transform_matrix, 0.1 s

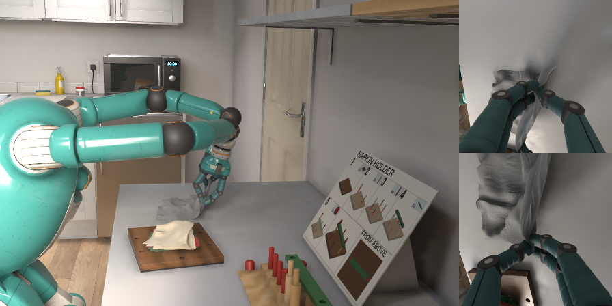R 535 -3 56, -25 6 -97, 97 -1 -25, 0, tips 0 -15 144, 12 -2 145, -12 -2 146. L 561 168 72, -32 7 -95, 95 0 -32, 0, tips 0 7 146, 12 -3 147, -12 -3 147. Base. Camera 305 -1546 559, 19 96 -22, 98 -18 3
right matrix: 0.022 0.969 -0.246 0.535 0.998 -0.007 0.059 -0.003 0.055 -0.247 -0.967 0.056; gripper: 0.000; thumb: 0.000 -0.015 0.144; index: 0.012 -0.002 0.145; middle: -0.012 -0.002 0.146
left matrix: 0.021 0.949 -0.316 0.561 0.998 0.000 0.067 0.168 0.063 -0.316 -0.947 0.072; gripper: 0.000; thumb: 0.000 0.007 0.146; index: 0.012 -0.003 0.147; middle: -0.012 -0.003 0.147
base: 0.000 0.000 0.000

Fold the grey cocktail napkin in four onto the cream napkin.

right matrix: 0.013 0.967 -0.254 0.544 0.999 -0.003 0.042 -0.003 0.040 -0.255 -0.966 0.048; thumb: 0.000 -0.003 0.139; index: 0.012 -0.011 0.141; middle: -0.012 -0.011 0.141
left matrix: 0.013 0.944 -0.331 0.574 0.999 0.005 0.053 0.169 0.052 -0.331 -0.942 0.061; thumb: 0.000 -0.011 0.137; index: 0.012 0.011 0.140; middle: -0.012 0.013 0.139
